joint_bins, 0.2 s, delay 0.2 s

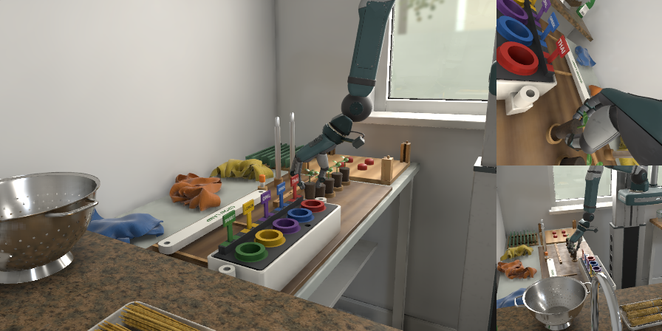R joints 71 61 110 -29 -16, 238 -493 90, -14 -10 -98, 53 -85 1, 26, tips 15 26 124, 21 67 126, 4 67 126. Torso joints 824. Base. Camera 1188 -27 427, -79 -56 -26, -57 82 -4

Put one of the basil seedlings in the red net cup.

116 113 137 133 128 29 128 128 128 128 128 128 128 128 128 128 128 128 128
